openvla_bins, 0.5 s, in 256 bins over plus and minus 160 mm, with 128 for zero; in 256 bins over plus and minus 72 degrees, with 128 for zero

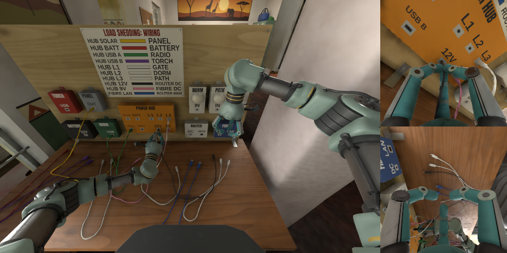R 159 28 543, 0 81 59, -50 51 -70, 26, tips 0 -21 133, 18 10 133, -18 10 133. L -190 42 741, 1 -70 71, 18 -70 -69, 1, tips 0 9 144, 7 -4 144, -7 -4 144. Base. Head 0 36. Camera 610, 0 -81 -59

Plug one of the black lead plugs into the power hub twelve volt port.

128 128 127 128 128 128 46 128 128 128 128 128 128 128 128 128 128 127 124 128 128 128 50 128 149 135 151 115 138 105 114 138 128 128 128 128 128
